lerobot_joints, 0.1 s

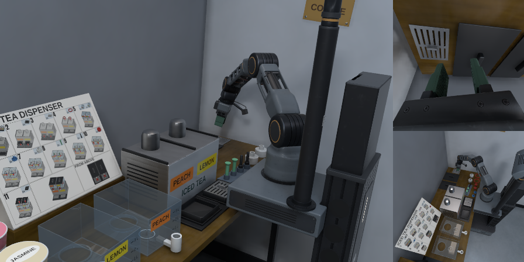R joints 42 50 72 14 53 113, 520 -365 122, 20 7 -98, -30 95 1, 42. Torso joints 468. Base. Camera -364 1324 733, 48 -81 -33, -85 -53 6
{"j1.pos": 41.9, "j2.pos": 50.2, "j3.pos": 72.1, "j4.pos": 13.6, "j5.pos": 52.6, "j6.pos": 112.8, "grip.pos": 45, "t1.pos": 468.1, "forward.pos": 0.0, "left.pos": 0.0, "turn_left.pos": 0.0}

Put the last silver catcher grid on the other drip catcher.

{"j1.pos": 42.7, "j2.pos": 60.6, "j3.pos": 56.9, "j4.pos": 12.5, "j5.pos": 54.6, "j6.pos": 123.7, "grip.pos": 45, "t1.pos": 468.1, "forward.pos": 0.2, "left.pos": 0.0, "turn_left.pos": 0.0}
